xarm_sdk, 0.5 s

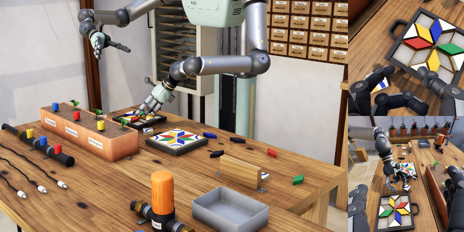R 552 -142 316, 6 95 -31, 100 -4 7, 126, tips 0 -75 145, 23 74 147, 0 74 147, -23 74 147. L 524 49 73, 29 -53 -80, -87 -49 1, 37, tips 0 28 145, 23 -103 128, 0 -26 147, -23 22 98. Base. Camera 1635 1422 646, -64 -70 -32, -73 68 -2
right.set_servo_cartesian([552.2, -142.0, 316.4, 168.2, -71.2, 98.9])
right.set_gripper_position(850)
right.move_thumb(0.0, -75.3, 145.1)
right.move_index(23.0, 73.6, 146.7)
right.move_middle(0.0, 73.6, 146.7)
right.move_ring(-23.0, 73.6, 146.7)
left.set_servo_cartesian([524.0, 48.7, 72.8, 179.5, -37.2, -60.2])
left.set_gripper_position(247)
left.move_thumb(0.0, 28.1, 145.0)
left.move_index(23.0, -103.3, 128.1)
left.move_middle(0.0, -26.2, 146.8)
left.move_ring(-23.0, 21.5, 97.6)
base.move(0.0, 0.0, 0.0)

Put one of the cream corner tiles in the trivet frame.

right.set_servo_cartesian([552.2, -142.2, 316.4, 168.0, -71.2, 99.0])
left.set_servo_cartesian([558.2, 88.6, 62.7, 180.0, -37.3, -39.5])
left.set_gripper_position(248)
left.move_thumb(0.0, 28.6, 145.3)
left.move_index(23.0, -103.1, 128.6)
left.move_middle(0.0, -26.3, 146.7)
left.move_ring(-23.0, 21.6, 97.8)
base.move(-0.1, 0.1, 0.0)
